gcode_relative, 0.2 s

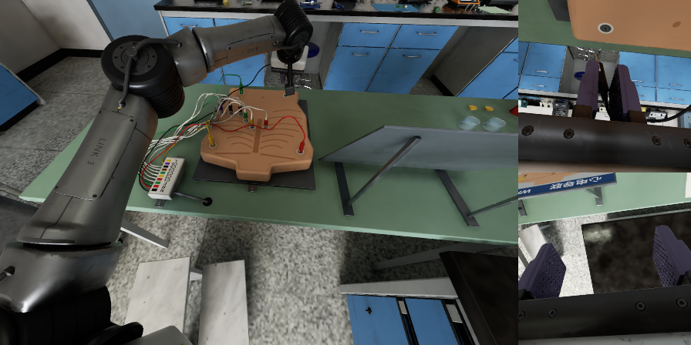R 584 -398 400, 37 21 -91, 50 -87 0, 94. L 754 278 140, 47 18 -86, -35 94 0, 15. Camera 220 39 429, 47 31 -83, 55 -84 0

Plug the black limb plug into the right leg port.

T1 G91 G1 X0.0 Y-0.1 Z0.0
T2 G91 G1 X-34.9 Y-3.5 Z44.5 A-0.1 B0.1 C0.0 S51.2
